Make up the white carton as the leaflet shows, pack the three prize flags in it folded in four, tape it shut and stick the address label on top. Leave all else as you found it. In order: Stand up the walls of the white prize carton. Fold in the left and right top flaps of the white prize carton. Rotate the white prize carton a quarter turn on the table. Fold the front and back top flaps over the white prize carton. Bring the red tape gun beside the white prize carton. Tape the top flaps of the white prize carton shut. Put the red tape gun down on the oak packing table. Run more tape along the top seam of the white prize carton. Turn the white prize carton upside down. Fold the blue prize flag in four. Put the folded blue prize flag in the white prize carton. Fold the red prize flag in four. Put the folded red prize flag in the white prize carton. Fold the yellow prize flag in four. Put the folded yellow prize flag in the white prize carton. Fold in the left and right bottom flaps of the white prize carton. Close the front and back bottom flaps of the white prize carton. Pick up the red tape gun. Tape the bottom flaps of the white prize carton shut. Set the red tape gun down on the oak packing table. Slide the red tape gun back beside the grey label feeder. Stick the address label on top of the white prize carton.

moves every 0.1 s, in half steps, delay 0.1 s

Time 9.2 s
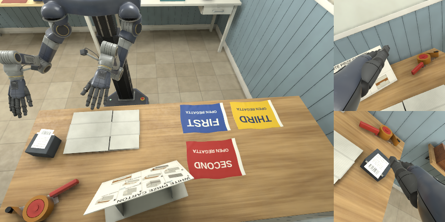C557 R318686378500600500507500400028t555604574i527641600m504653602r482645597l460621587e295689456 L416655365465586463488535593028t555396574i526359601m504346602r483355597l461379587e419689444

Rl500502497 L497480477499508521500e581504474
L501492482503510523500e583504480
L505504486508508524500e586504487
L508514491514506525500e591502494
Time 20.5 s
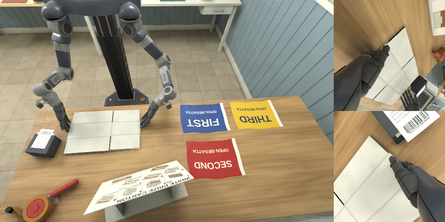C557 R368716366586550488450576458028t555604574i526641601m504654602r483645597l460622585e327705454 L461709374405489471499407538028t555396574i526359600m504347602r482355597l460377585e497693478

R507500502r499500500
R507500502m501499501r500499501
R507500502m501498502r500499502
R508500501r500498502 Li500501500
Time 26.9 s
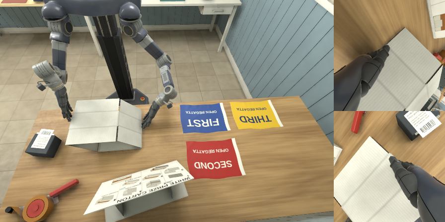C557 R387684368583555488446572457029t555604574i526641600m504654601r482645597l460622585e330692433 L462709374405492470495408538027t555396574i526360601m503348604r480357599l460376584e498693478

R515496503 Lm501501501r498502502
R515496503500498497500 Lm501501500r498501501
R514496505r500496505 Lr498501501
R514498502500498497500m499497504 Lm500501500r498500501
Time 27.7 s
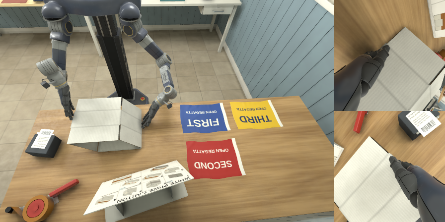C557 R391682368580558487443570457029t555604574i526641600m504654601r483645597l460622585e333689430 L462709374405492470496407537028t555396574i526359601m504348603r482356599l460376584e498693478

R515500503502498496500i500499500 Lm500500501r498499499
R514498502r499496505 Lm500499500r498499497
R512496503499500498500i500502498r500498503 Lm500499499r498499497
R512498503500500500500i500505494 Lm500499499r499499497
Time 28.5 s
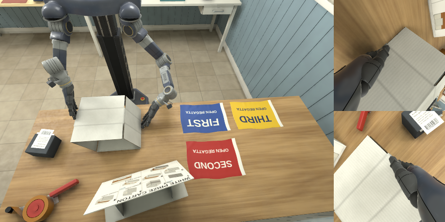C557 R397681369579560487441568457028t555604574i527641600m504652603r482643599l460622585e336687428 L462709374405491470497407537028t555396574i526359601m505347602r482356598l460376584e497693478

R512500503i500504493 Lm499500500r499500498
R512500503500500500500i499503494r500499501 Lm499500501r499499498
R512500503i499503494m500500501r500499501 Lr499500499
R511500502502498499500i499502494 Lr499499500
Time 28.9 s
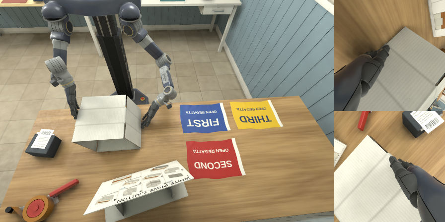C557 R399681369578561487440567456030t555604574i527644597m505653602r483644598l460622585e337687427 L461709374405491470497407537028t555396574i526359601m505347602r482356596l460376584e497693478

R511500502i499503494m500499501r500499501 Lm498499499
R511500502500500500500i500500498m500497503e501494494 Lm498498498
R511502502i500498503m500495505 Lr499500500
R511502502500500500500i501499503m499500499r500501499 Lr499500501
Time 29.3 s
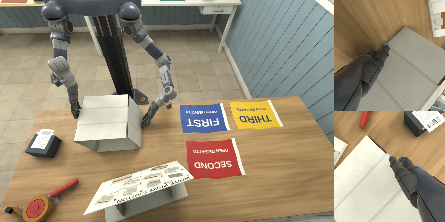C557 R401680369577562487439566456030t555604574i526646592m505652604r483643599l460623585e338685426 L461709374405491470497407537028t555396574i526359600m505347603r482356597l460376584e497693478

R512500503500500500500i500499503m499502496 Lm497498497
R511500504500500500500i500499502m499504494 Lr500501502
R510500503501500502500m499503495r500501499
R510500503m499503495
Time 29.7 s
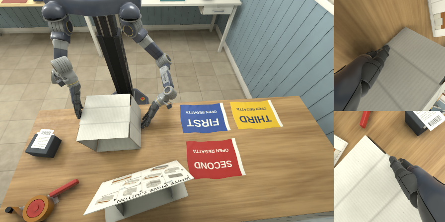C557 R404681370576563487438566457029t555604574i527644596m505652605r483644598l460623585e339685425 L461709374405491470497407538028t555396574i526359600m505347602r482356598l460376584e497693478

R511500502500500500500m500502495 Lr500500501
R511500502498500501500m500502495
R510500503m500501497 Lr500499500
R510500503i500498502m500501500 Lr500499499
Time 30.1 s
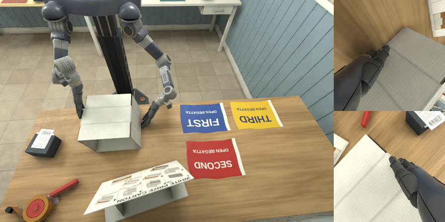C557 R407681370575565487437564457030t555604574i527645595m504653600r483645597l460623585e341684424 L461709374405490470498407538028t555396574i526359600m505347602r482356599l460376584e497693478

R510500503501498502500m500500502 Lr500498498
R510502503i500497503 Lm497498498
R510502503498500501500
R510502503498500501500i500497503
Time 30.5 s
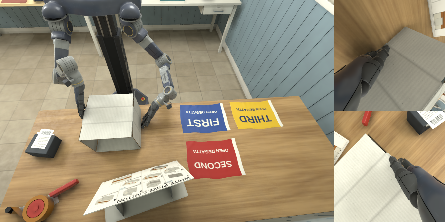C557 R409681370574566488437564456030t555604574i527644596m504654602r483645597l460623585e343683423 L461709374405490470498407538028t555396574i526359600m505347602r482355598l460376584e497693478

R510500503500500503500i500497503 Lm496498497r500498497
R511500502i500497504 Li500501500m496497496
R512500503501500502500i499497504 Lm496498497
R510502503500500503500
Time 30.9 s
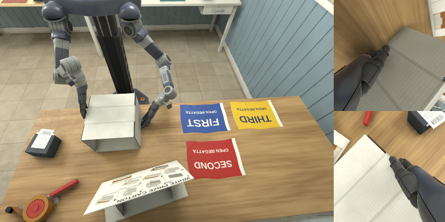C557 R412682370573567487435562456030t555604574i527643597m504654602r483645597l460623585e345682423 L461709374405490470498407538027t555396574i526361602m505347602r482356599l460376584e497693478

R510502503i499499502 Li501495494
R510500503i500500501 Lr500497496
R510500503500500503500i500499501
R510502503i500499501 Lr500497495
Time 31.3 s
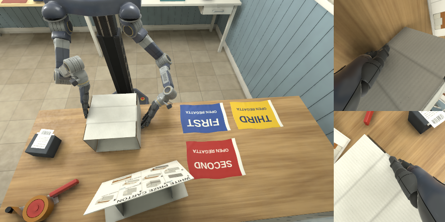C557 R414682371572568487434561456030t555604574i527643597m504654602r483645597l460623585e347681422 L461709374405490470498407538028t555396574i527360601m505347602r482356599l460376584e497693478

R510502503500500503500 Lr500498495
R510502503 Li500497496
R510502503501498502500 Lr500497493
R510502503i500501498 Lr500499495
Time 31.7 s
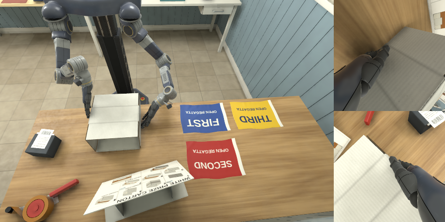C557 R417683371570570487432559456029t555604574i527642600m504654602r483645597l460623585e349680422 L461709374405490470498407538028t555396574i527360601m504347602r483355596l460376584e497693478

R510502503500500503500i500501498 Lr500498497
R511502502i500501497
R511500502i500502497 Lr499498499
R510500503498500501500i500502496 Lr499499499
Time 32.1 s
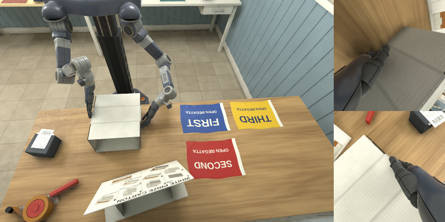C557 R419683371568572487431557456029t555604574i526641600m504654602r483645597l460623585e351679421 L461709374405490470498407538028t555396574i526360601m504347602r483355594l460376584e497693478

R508502501500500503500i500502496 Lr499499499
R510502503i500503494 Lr499499500
R510502503500500503500i501504493 Lr498499500
R510502503i501504493e504490495 Lm497498498r498499500
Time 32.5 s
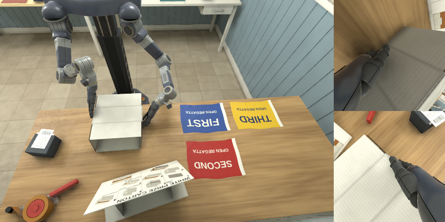C557 R422684372567573487430556456030t555604574i526643598m504654602r483645597l460623585e353678421 L461709374405490470498407538028t555396574i526360601m504347602r483355595l460376584e497693478

R510502503500500503500i501504492 Lr498499500
R508502501i501503493 Lr498500500
R510502503i501503493 Lm498497497r498501502
R510502503500500503500i500500498 Lm498498497r498500501
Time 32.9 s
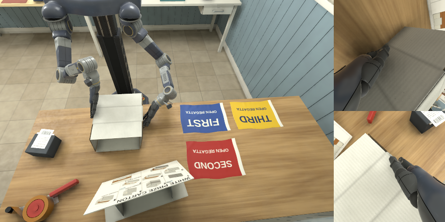C557 R424684372565575486429554456032t555604574i527647592m504654602r483645597l460623584e354676420 L461709374405490470498407538028t555396574i526360601m504347602r482355597l460376584e497693478

R510502503i500499503 Lm498499498
R510502503500500503500i500497505 Lm498501501r499499499
R507502502i500497505l500499502 Lm498497495
Ri500497504 Lm498496494r499498497
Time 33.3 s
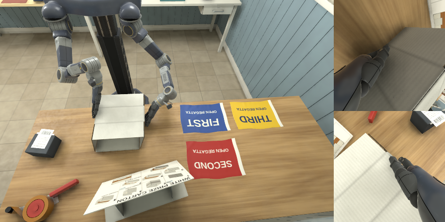C557 R426685372563576486427552456031t555604574i527646593m504654602r483645597l460623584e356675420 L461709374405490470498407538027t555396574i526360601m504348604r482356599l460376584e497693478

Ri500499502 Lr499497497
Ri499498503l500498502 Lm498496493
Ri499498503l500498502
R488496501499500496500i500498502 Lm498496493r499498497
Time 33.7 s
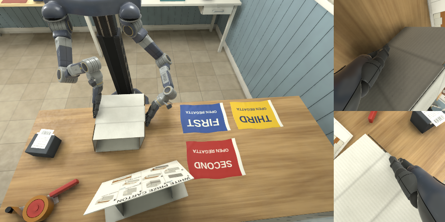C557 R426685372563576486427552456030t555604574i527645596m504654602r483645597l460622586e357675420 L461709374405490470498407538028t555396574i526359601m504347603r482355598l460376584e497693478

R469492499500500490500i500499500l500500499 Lm499497493r499500500
R456490496502500486500l500501498 Lr500501501
R454490495503498485500i500499501 Lr500498497
R454494492503500485500i500498503l500501499 Lm498497494r500497496
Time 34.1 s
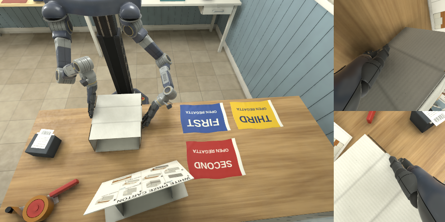C557 R420683371569571487432558456030t555604574i527644596m504654602r483645597l460622586e352678421 L461709374405490470498407538028t555396574i526359601m505347600r482356599l460376584e497693478

R456498488505500484500 Lr500499498
R458506484508502484500i500499502 Lm498497497r499498496
R461514479509502483500
R466522478511502482500i500499500 Lm498497498r499498498
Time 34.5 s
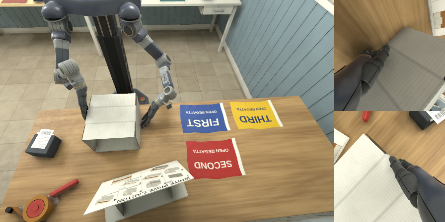C557 R411683368577563489439568460030t555604574i527643598m504654602r483645597l460623585e345683424 L461709374405490471499407538028t555396574i526359601m505347599r482356597l460376584e497693478

R471530482514502482500i500501499e475516514 Lm498497498r499496496
R476536485512502483500i500500499
R483542491512500486500 Lm498498499r500498498
R491550494513500487500t499500501i500500499
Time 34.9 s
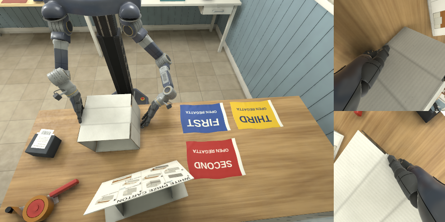C557 R405689364585552493449579466033t566601571i527643598m504654602r483645597l460623585e339688428 L461708374405489471498408538029t555396574i526359601m505345599r483354596l460376584e497693477

R496562495516500485500t488504503i500501499 Lr499499499
R502562496517498487500t482506505i500499501
R507550500517496489500t478509506i500499502l500500501
Rt468513508i500499501 Lr498500500
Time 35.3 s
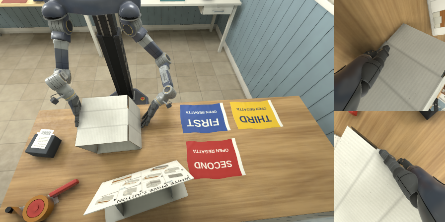C557 R402693363587548490451581467041t581593567i527643597m504654602r483645597l460623585e338691431 L461708375405490471498408538029t555396574i526359601m505345599r483353596l460376584e497693477

Rt466514508 Lm497500500
Rt461514509i500500499 Lm497500500
R515530503t459515508i500501500l500500499 Lm497500501r497500500
R511514504t456516507i500501499l501497503
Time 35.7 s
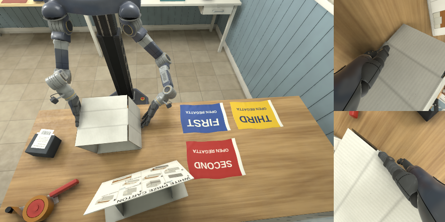C557 R402693362587549489451580466042t579591572i527643597m504654602r483645597l460623586e338691431 L461708374405490470498408538029t555396574i526359600m504345600r483354596l460376584e497693477

R507502510521492491500t456516504l500499500 Lm498501501
R504494515518492494500t461514501i500501498l500502498 Lm498501501r498499498
R500488520510492497500t462511499i500502497
R495484526501494502500t466508499i500502497l500503496 Lm499499499r499499498
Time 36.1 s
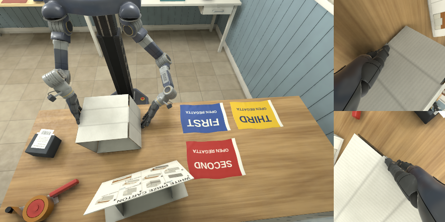C557 R401688363586550491450580466033t557600580i526642599m504654602r483645597l461621588e338689429 L462709374405490470498407537028t555396574i526359600m503347603r481356598l460376584e497693478

R493478530494496505500t471503500l499503496 Lm500498498
R491470532488498507500t478500501l499502498 Lr500498498
R493474523489498506500t496502498i502502497l499502497 Lm500498497r500499498
R496488511t514501495l500502498 Lm500497496r500499498
